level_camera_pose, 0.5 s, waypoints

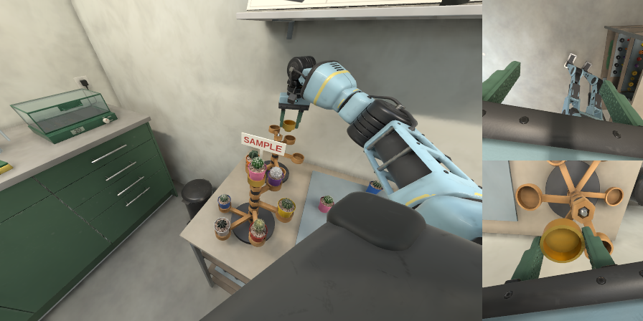R 202 318 615, -1 100 0, -98 0 18, 52. L -472 170 -78, 0 100 0, 68 0 73, 110. Base. Head -32 40. Camera 590, 0 64 77, 100 0 0
R550579404499600500402500518052 L382542231500600500568500573110 B500500500 E500500

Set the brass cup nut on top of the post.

R541576409499600500400499498044 L382543230500600500568500573110
